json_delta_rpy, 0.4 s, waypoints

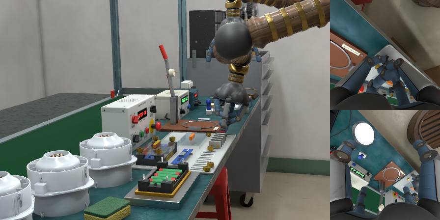R 621 -349 275, 0 0 -100, 0 100 0, 195, tips 0 -110 179, 109 0 179, 0 109 179, -109 0 179. L 597 -23 35, 20 15 -97, -98 0 -21, 0, tips 0 -16 154, 10 0 180, 0 25 112, -11 0 181. Base. Camera 272 1627 426, 32 -93 -18, -95 -32 -3

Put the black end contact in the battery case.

{"right": {"position": {"x": 0.0, "y": -0.1, "z": 0.1}, "thumb": {"thumb_x": 0.0, "thumb_y": 0.1, "thumb_z": 0.0}, "middle": {"middle_x": 0.0, "middle_y": -0.1, "middle_z": 0.0}, "ring": {"ring_x": 0.1, "ring_y": 0.0, "ring_z": 0.0}}, "left": {"position": {"x": -1.3, "y": -0.3, "z": 11.7}, "thumb": {"thumb_x": 0.0, "thumb_y": -0.7, "thumb_z": 1.2}, "index": {"index_x": -0.2, "index_y": -0.3, "index_z": -1.4}, "middle": {"middle_x": 0.0, "middle_y": 1.2, "middle_z": 2.1}, "ring": {"ring_x": 2.1, "ring_y": -0.1, "ring_z": -2.9}}, "base": {"forward": 0.0, "left": -0.2, "turn_left": 0.0}}
